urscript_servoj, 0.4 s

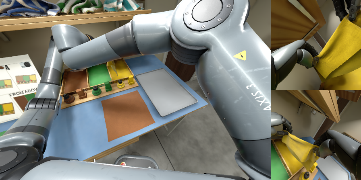R joints 125 7 -98 76 73 -94 128, 588 188 1055, 41 -8 -91, 76 -52 39, 0, tips 18 45 121, 24 58 125, 6 52 123, -14 43 57. L joints 43 43 5 69 108 -65 -57, 731 283 1011, 46 -62 -64, -38 51 -77, 0, tips 19 -46 120, 25 -61 125, 6 -60 125, -13 -54 121. Torso joints 546. Base. Head 5 49. Camera 128 7 1298, 66 5 -75, 8 -100 0
servoj([2.1865, 0.1175, -1.7074, 1.3295, 1.2773, -1.6425, 2.2294]) # right
rq_move(255) # right
set_thumb([0.018, 0.045, 0.121]) # right
set_index([0.024, 0.058, 0.125]) # right
set_middle([0.006, 0.052, 0.123]) # right
set_ring([-0.014, 0.043, 0.057]) # right
servoj([0.7446, 0.7496, 0.0836, 1.2054, 1.8801, -1.1276, -0.9990]) # left
rq_move(255) # left
set_thumb([0.019, -0.046, 0.120]) # left
set_index([0.025, -0.061, 0.125]) # left
set_middle([0.006, -0.060, 0.125]) # left
set_ring([-0.013, -0.054, 0.121]) # left
set_torso([0.546])
set_base([0.000, 0.000, 0.0000])
set_head([0.0816, 0.8488])

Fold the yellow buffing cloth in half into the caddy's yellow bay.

servoj([2.1247, 0.0790, -1.7507, 1.2966, 1.0646, -1.5326, 2.2974]) # right
set_thumb([0.022, 0.073, 0.105]) # right
set_index([0.022, 0.036, 0.115]) # right
set_middle([0.006, 0.039, 0.115]) # right
set_ring([-0.013, 0.043, 0.057]) # right
servoj([0.8868, 0.7306, 0.0567, 0.9686, 1.8364, -1.1465, -1.1006]) # left
set_thumb([0.022, -0.072, 0.105]) # left
set_index([0.023, -0.038, 0.115]) # left
set_middle([0.006, -0.049, 0.120]) # left
